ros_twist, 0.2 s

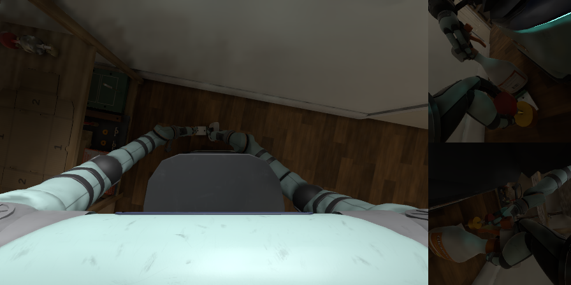R 334 -8 244, 43 6 -90, -4 100 5, 25, tips 15 20 104, 17 58 105, 4 56 105. L 332 134 162, 9 0 -100, -21 98 -2, 44, tips 13 -11 104, 17 -68 105, 4 -68 105. Base. Head 0 62. Camera 285 0 1034, -1 0 -100, 0 -100 0

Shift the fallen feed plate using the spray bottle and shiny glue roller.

right_twist: {linear: {x: 0.003, y: 0.000, z: -0.041}, angular: {x: 0.00, y: 0.00, z: 0.00}}
right_gripper: {position: 0.010}
right_thumb: {thumb_x: 0.000, thumb_y: 0.000, thumb_z: 0.000}
right_index: {index_x: 0.000, index_y: 0.000, index_z: 0.000}
right_middle: {middle_x: 0.000, middle_y: 0.000, middle_z: 0.000}
left_twist: {linear: {x: 0.000, y: 0.000, z: 0.000}, angular: {x: 0.00, y: 0.00, z: 0.00}}
left_gripper: {position: 0.029}
left_thumb: {thumb_x: 0.000, thumb_y: 0.000, thumb_z: 0.000}
left_index: {index_x: 0.000, index_y: 0.000, index_z: 0.000}
left_middle: {middle_x: 0.000, middle_y: 0.000, middle_z: 0.000}
cmd_vel: {linear: {x: 0.000, y: 0.000}, angular: {z: 0.00}}
head: {pan: 0.00, tilt: 0.00}
